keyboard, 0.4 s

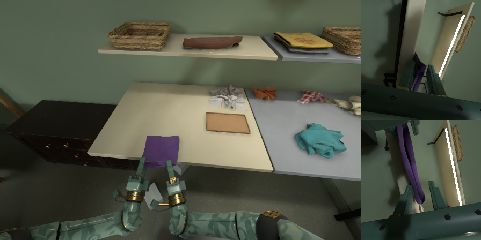R -47 569 285, -24 -17 95, -1 -98 -18, 32. L -161 572 299, 10 -16 98, -2 -99 -16, 25. Base. Head 6 46. Camera 1406, 0 72 70, 100 0 0

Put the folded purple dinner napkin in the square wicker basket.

R> r2 w1 k1 L> k1 x1
